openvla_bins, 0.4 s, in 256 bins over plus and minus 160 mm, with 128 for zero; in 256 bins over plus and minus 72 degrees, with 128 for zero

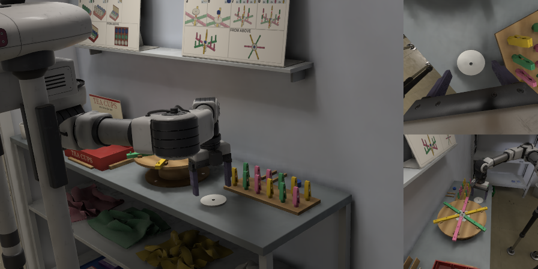R 29 146 1473, 8 95 31, 88 -21 42, 92. Base. Camera 642, -7 -95 -31

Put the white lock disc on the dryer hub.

128 130 129 128 128 128 214 128 128 128
